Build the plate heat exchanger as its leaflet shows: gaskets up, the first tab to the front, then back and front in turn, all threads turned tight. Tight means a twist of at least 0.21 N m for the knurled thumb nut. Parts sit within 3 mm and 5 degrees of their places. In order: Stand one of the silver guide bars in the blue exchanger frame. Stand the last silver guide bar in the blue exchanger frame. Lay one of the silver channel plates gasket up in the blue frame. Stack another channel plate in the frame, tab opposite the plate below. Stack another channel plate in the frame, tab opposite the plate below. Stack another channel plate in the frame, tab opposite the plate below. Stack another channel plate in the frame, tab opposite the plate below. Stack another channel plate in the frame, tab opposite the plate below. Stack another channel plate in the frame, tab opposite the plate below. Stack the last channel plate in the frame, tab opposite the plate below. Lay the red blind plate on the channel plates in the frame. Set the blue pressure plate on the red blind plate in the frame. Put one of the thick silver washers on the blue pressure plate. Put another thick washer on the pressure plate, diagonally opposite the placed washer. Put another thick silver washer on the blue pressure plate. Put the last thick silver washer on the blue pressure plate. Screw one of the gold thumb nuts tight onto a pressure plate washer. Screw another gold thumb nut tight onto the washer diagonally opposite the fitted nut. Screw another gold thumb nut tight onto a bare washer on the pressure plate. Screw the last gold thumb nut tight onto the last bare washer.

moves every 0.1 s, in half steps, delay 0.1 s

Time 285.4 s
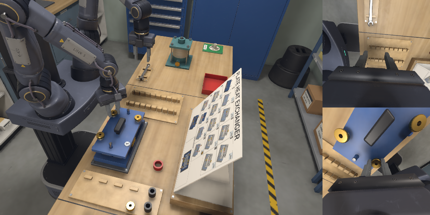C542 R461667420500600500412500452027e409552403 L486642490500600500597500476050e430550534

R498498501502554499500
R498498501502554499500
R498498501502554499500
R498498501502552499500
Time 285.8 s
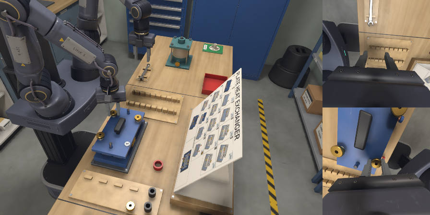C542 R461667420500600500400500491027e409551405 L486642490500600500597500476050e430550534

R498498501502554499500
R498498501502554499500
R498498501502556499500
R498498501500556500500
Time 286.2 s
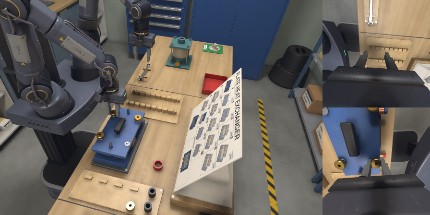C542 R461667420500600500403500524027e409551406 L486642490500600500597500476050e430550534

R498498501500554500500
R498498501500554500500
R498498501500542500500
R498498501500496500500
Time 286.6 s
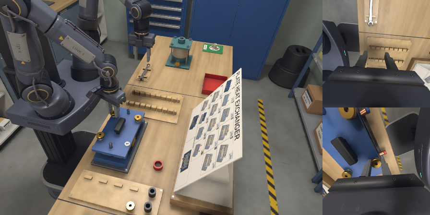C542 R461667420500600500419500559027e409550408 L486642490500600500597500476050e430550534

hold
hold
hold
hold
R498498501500502500500
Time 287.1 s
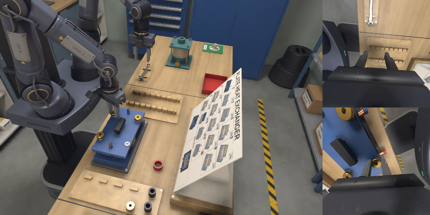C542 R461667420500600500419500559027e409550408 L486642490500600500597500476050e430550534

R498498501500506500500
R498498501500508500500
hold
hold
R498498501500504500515
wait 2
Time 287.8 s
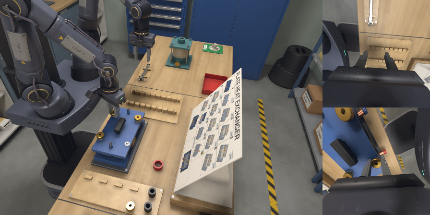C542 R461667420500600500420500560027e409550408 L486642490500600500597500476050e430550534

hold
R498498501500504500500
hold
hold
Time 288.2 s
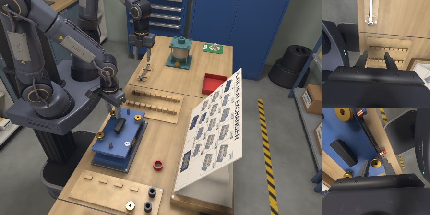C542 R461667421500600500421500561042e409550408 L486642490500600500597500476050e430550534

R498488501
R499474498
R501462489500490500500
R505460476500478500500
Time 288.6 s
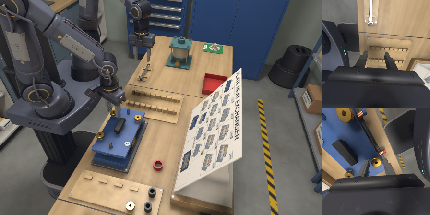C542 R461664420500600500421500561042e407550408 L486642490500600500597500476050e430550534

R516472447500452500500
R526486417500428500500
R533494394500416500500
R537496385499410498500
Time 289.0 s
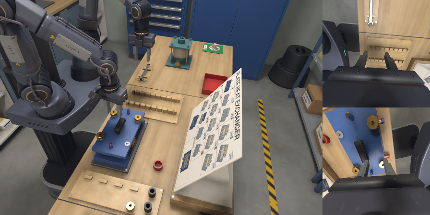C542 R464658410500600501405500532042e403550402 L486642490500600500597500476050e430550534

R536498383499406498500
R538500380500404500500
R538500382498406501500
R538500382498406499500
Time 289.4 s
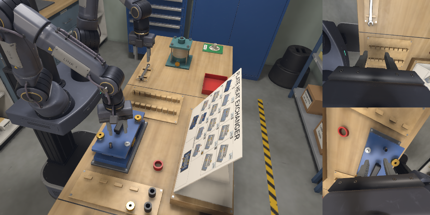C542 R473658381500600501409500459042e411555394 L486642490500600500597500477050e430550534

R538498382499404498500
R538498382499408498500
R537498385499418498500
R536502387498434499500
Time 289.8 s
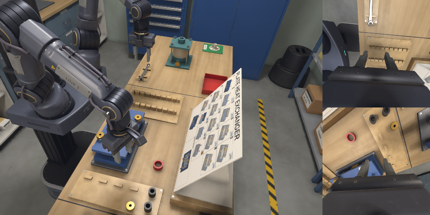C542 R480658359500600501448501415042e418560386 L486642490500600500597500476050e430550534

R534512396498458499500
R529530414500482500500
R518560442
R509582472
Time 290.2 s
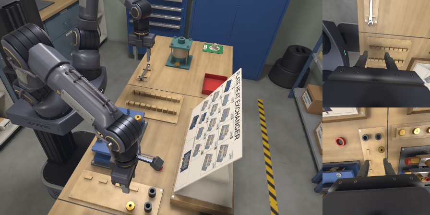C542 R487663335500600501479501402042e429574374 L486642490500600500597500476050e430550534

R502576493498500499500
R500554500
R499526502
R499508502
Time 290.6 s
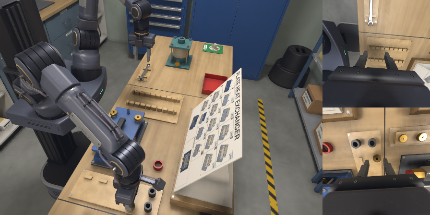C542 R488676332500600500479500402042e432578372 L486642490500600500597500476050e430550534

hold
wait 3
R499496502
hold
R499498502
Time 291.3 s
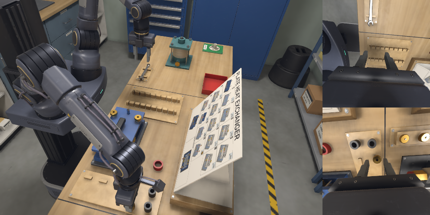C542 R488678333500600500479500402042e433579372 L486642490500600500597500476050e430550534

hold
hold
R494508500500502500500
R489518499500504500500
R489532499500504500500
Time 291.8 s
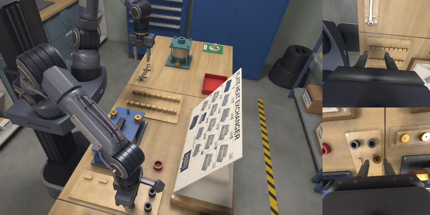C542 R487680333500600500477500403042e433579371 L486642490500600500597500476050e430550534

R496536499
R498532501
R498518501
R499508502
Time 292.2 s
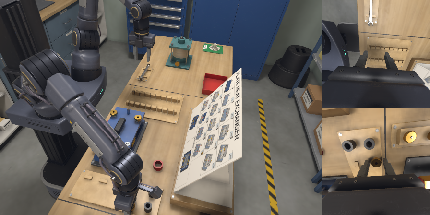C542 R486686332500600500476500403042e435582370 L486642490500600500597500476050e430550534

R499500502500500500460
R499498502500500500460
R498496501499500498460
hold
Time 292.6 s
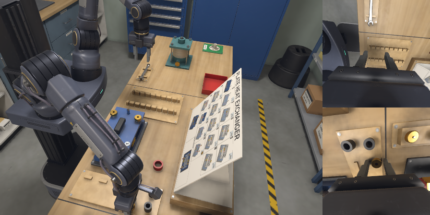C542 R486687332500600500476500403042e435582370 L486642490500600500597500476050e430550534

hold
R501498502500500500469
R501494502
R499476502
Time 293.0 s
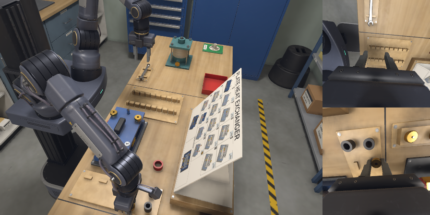C542 R486687332500600500476500403029e434582370 L486642490500600500597500476050e430550534

R498448501
R498414501
R499390502500498500500
R497392511500484500500
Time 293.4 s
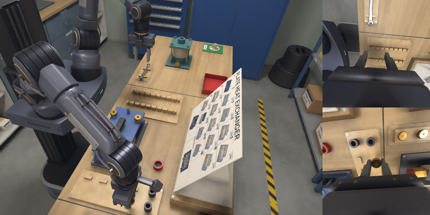C542 R486671332501600500477500403029e430575373 L486642490500600500597500476050e430550534

R494408523501464502500
R492444538499436502500
R491472553500412500500
R488490564500398500500
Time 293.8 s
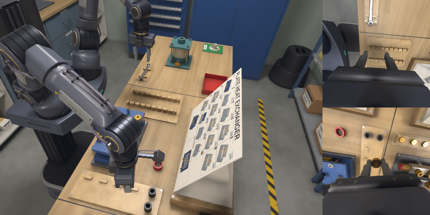C542 R486658338500600500512500401029e425570376 L486642490500600500597500476050e430550534

R488496566500396500500
R487498570500392500500
R487498570500392500500
R487498569500392500500
